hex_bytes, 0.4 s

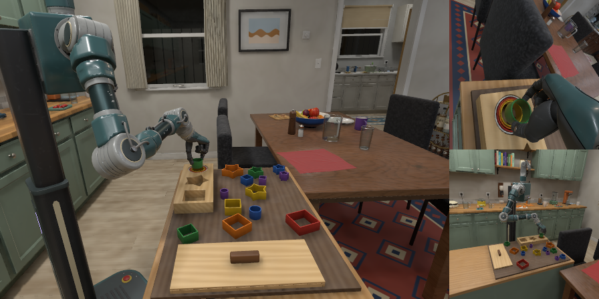R -122 398 995, 1 100 0, 63 0 78, 27, tips 15 17 124, 15 74 125, 6 45 62, -10 42 56, -22 42 51. Base. Camera 492, -1 34 94, 100 2 0

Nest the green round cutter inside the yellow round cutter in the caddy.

80581A812800800800E10800800800800800800800800800800800800800800800800800800
